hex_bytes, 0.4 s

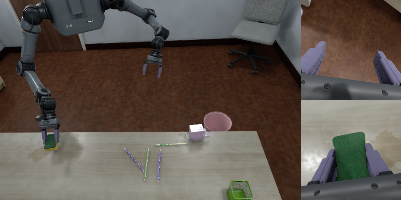R -618 977 714, 7 67 -74, -100 0 -9, 54. L -58 924 1196, -25 79 -56, -94 -34 -6, 94. Base. Camera 1768, -5 70 72, 100 7 0

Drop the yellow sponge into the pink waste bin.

8BA7193A18008008006FA800800800800800800000800800800
